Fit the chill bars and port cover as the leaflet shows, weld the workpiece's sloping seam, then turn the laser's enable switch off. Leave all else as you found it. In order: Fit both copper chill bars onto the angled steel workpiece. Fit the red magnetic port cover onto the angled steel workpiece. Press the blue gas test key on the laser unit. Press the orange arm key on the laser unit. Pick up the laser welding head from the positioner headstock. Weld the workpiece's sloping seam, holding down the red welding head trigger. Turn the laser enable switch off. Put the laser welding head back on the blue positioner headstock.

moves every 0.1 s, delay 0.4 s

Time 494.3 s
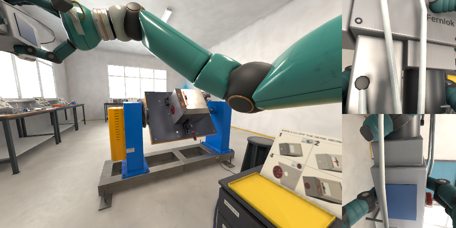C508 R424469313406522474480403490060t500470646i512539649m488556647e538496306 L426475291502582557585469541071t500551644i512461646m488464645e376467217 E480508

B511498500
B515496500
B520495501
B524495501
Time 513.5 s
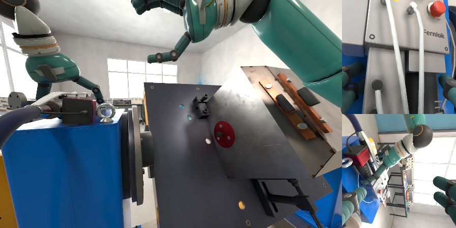C508 R487464322403523507477403497092t500446646i512554647m488556646e595503301 L433509334498585552591480536101t500565645i512442646m488452645e392482246 E480508

Lm500494499
Li500501500m500497500
Lm500499500
Lm500501500
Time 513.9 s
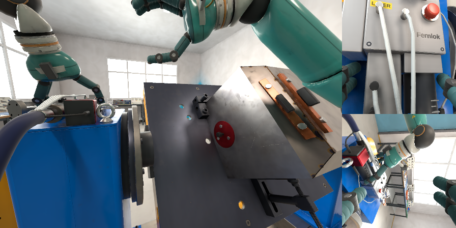C508 R487465322403523507477403498092t500446646i512554647m488556647e595503301 L433508335497585552592482536106t500560646i512441647m488433645e392481246 E480508

Lm500502500
Lm500504500
Lm500505501
L499502500499499497500m500506501
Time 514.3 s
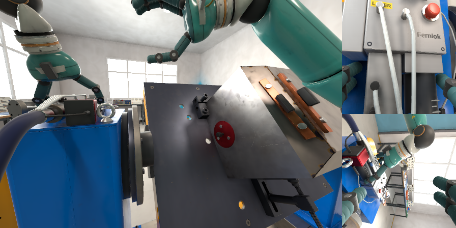C508 R487464322403523507477403497092t500446646i512554647m488556647e595503301 L433508334496585552592482536105t500559645i512442647m488433646e393481247 E480508

L499497501498499496500m500508502
L499490501499499496500m500508502
L498482500t500498501
L499476494500499499500m500501500
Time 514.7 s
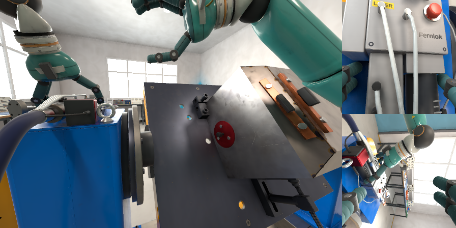C508 R487464322403523507477403497092t500446646i512554647m488556647e595503301 L433508334496586552591482536105t500560645i512442647m488434645e392481247 E480508

L502472488
L505469483
L504467479t500500499
L500470473500502503500
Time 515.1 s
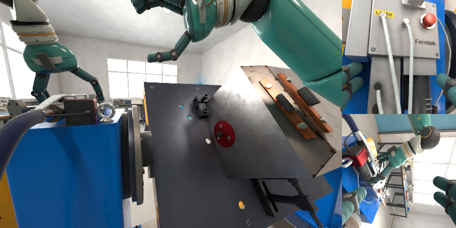C508 R487464322403523507477403497092t500446646i512554647m488556646e595503301 L432502334499586550590479538100t500560646i512442647m488442647e393478247 E480508

L494473468501504507500
L488476464502506510500
L485479461503507512500
L486484466502506511500
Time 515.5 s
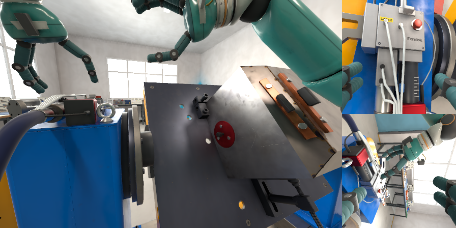C508 R487464322403523507477403497092t500446646i512554647m488556646e595503301 L434489326499586551590479538099t500558646i512442647m488442647e391472245 E480508

L490489476501505508500
L494494488
L498498496500501501500
hold
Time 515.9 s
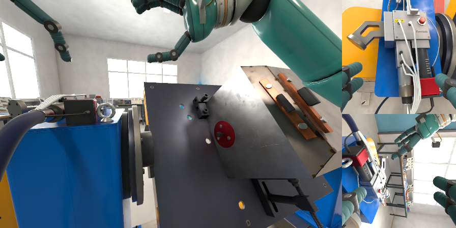C508 R487464322403523507477403497092t500446646i512554647m488556647e595503301 L428479310490583555595492529099t500559645i512442647m488442647e385465236 E480508

hold
hold
hold
L500501501
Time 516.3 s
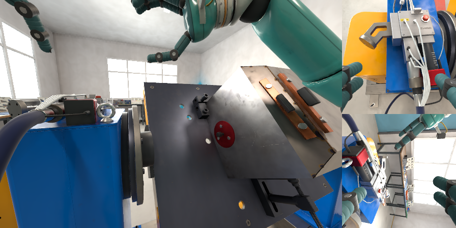C508 R487464322403523507477403497092t500446646i512554647m488556647e595503301 L426476306488582556597497525099t500559645i512442647m488442647e382463231 E480508

L499502501
hold
hold
hold
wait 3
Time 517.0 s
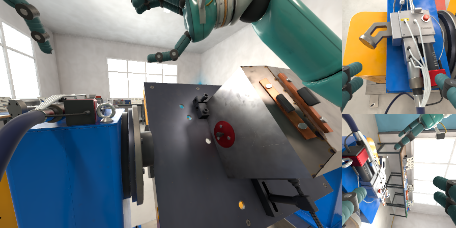C508 R487464322403523507477403497092t500446646i512554647m488556646e595503301 L426477306488582556597497525099t500559645i512442647m488442647e382463231 E480508

hold
hold
hold
hold
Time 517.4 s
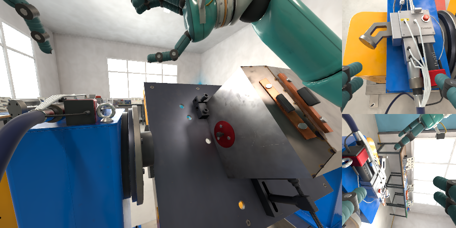C508 R487464322403523507477403497092t500446646i512554647m488556647e595503301 L426477306488582556597497525099t500559645i512442647m488442647e382463230 E480508

hold
hold
hold
hold
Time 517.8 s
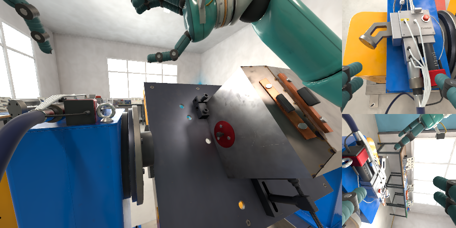C508 R487464322403523507477403497092t500446646i512554647m488556647e595503301 L426477306488582556597497525099t500559645i512442647m488442647e382463230 E480508

done
